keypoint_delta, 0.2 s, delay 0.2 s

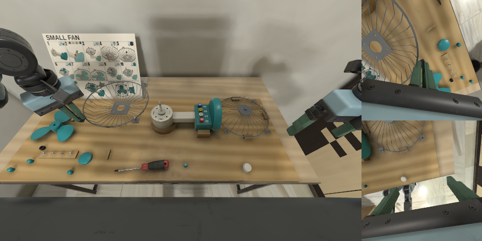R 351 290 172, 0 100 1, 100 0 -3, 110. L -335 338 255, 0 100 0, -71 0 -70, 5. Base. Head 0 55. Camera 515, 0 82 58, 100 0 0

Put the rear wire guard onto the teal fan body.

R500500500 L575450496505500504498500497 B500500500
